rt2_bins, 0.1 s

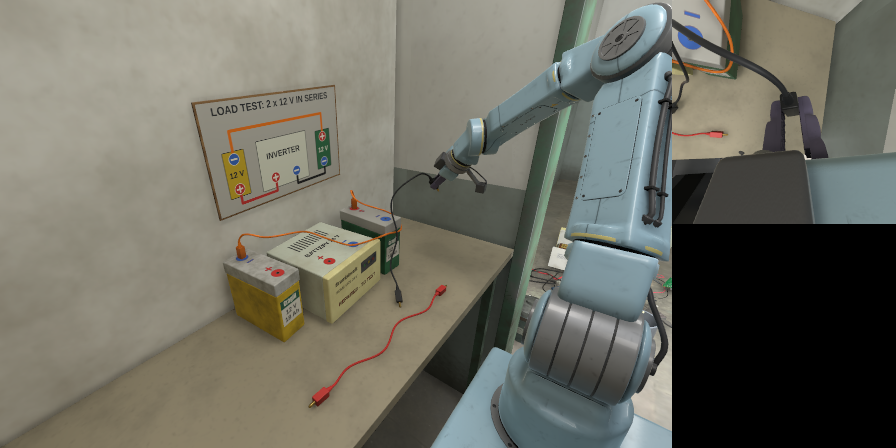R 474 -396 256, 63 -14 -77, 26 -89 37, 15. Base. Camera 66 428 576, 63 -64 -44, -73 -68 -6

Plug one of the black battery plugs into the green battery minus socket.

0 133 140 127 135 118 119 255 128 128 128
